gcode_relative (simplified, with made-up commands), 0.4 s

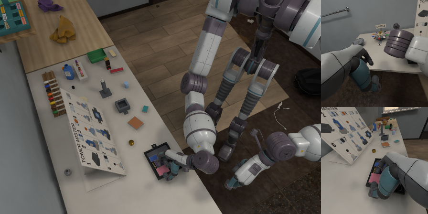R 760 -34 19, 56 -23 -80, -41 -91 -3, 20, tips 24 29 134, 25 85 136, 9 55 84. L 629 239 126, 4 -33 -94, -100 -4 -2, 26, tips 24 -26 133, 25 -90 135, 9 -54 93. Base. Camera 1131 240 1166, -47 -36 -81, -62 78 1

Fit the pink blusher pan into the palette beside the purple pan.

T1 G91 G1 X-0.3 Y-2.2 Z-0.4 A-0.5 B0.6 C0.0 S16.7
T2 G91 G1 X0.0 Y0.0 Z0.0 A0.0 B0.0 C0.0 S26.4
